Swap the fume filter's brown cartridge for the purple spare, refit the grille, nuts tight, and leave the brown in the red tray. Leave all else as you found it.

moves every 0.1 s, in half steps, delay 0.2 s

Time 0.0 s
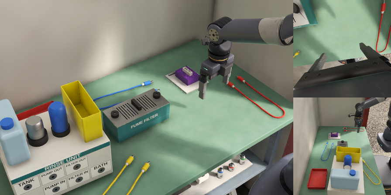C541 R554715515500600501574500567110e605616461

hold
B501504500
B502513500
B504525500
R498500498 B506537500
R498500498 B508548500
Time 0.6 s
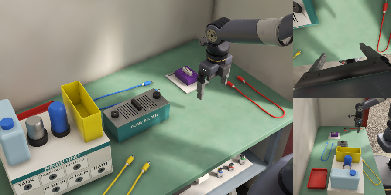C541 R552715514500600500574500567110e603616459

B508555500
B509560499
B510561499
B510561500
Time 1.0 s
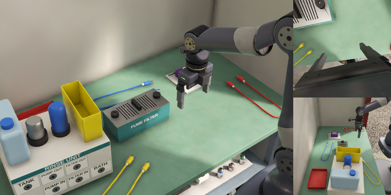C541 R533716501500600500574500567110e586616448

B509557500
B508551500
B507543500
B505533500
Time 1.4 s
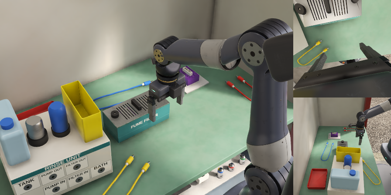C541 R511715487500600501574500567110e564616434

B503521500
hold
hold
hold
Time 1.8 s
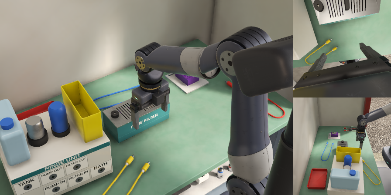C541 R500716480500600501574500567110e551616425

hold
hold
hold
hold
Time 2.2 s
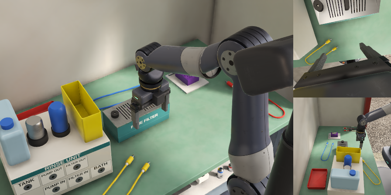C541 R501715480500600500574500567110e551616425

R481500513500498500460
R457502528500494500460
R436506541500492500460
R423506548500490500460
R417506552500490500460
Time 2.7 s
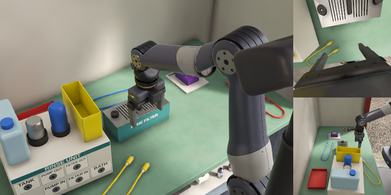C541 R496716483500600500573500569098e548617428

R415508552500490502461
R426512546500490502500
R440514537500492500500
R465516522500494500500
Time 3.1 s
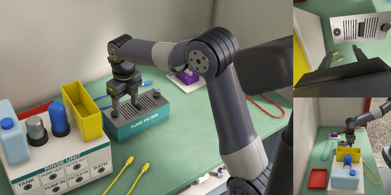C541 R478717494500600500567500574062e534625440

R487518509500494502500
R500512502
R504506498
R504502498
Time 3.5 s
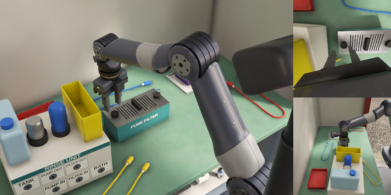C541 R469721499500600499563500578041e527632445

hold
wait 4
R504496498
hold
hold
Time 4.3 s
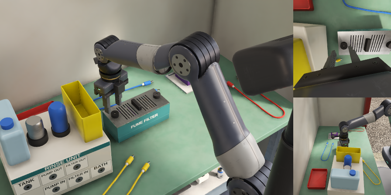C541 R470722499500600500563500578041e527632446

hold
R506516506
R507532510
R506536508
R504532502
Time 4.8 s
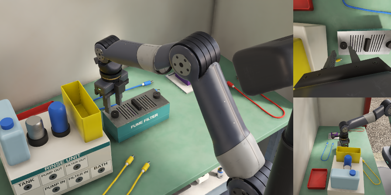C541 R470723500500600500563500578041e527632446

R502528500
R502520498
R502510498502500500500
hold
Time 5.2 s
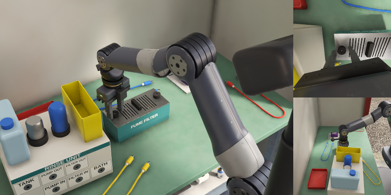C541 R471731501500600499563500578041e525634448

hold
hold
R502498500500500500460
R502498500500500500460
R502498500500500500463
